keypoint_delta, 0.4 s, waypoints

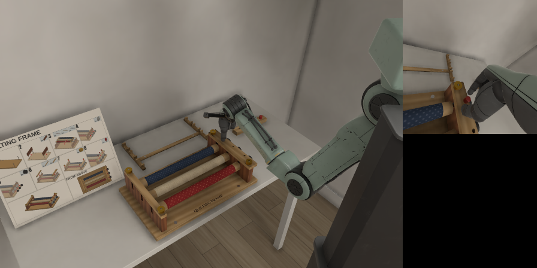R 127 923 1139, -2 100 2, 7 -1 100, 16, tips 20 32 148, 20 82 150, 8 52 87, -13 49 78. Base. Camera 1871, 2 63 78, 100 -4 0

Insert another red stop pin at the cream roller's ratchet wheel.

R514470521501501504500501495t500499500i500499499m499501502r500500501
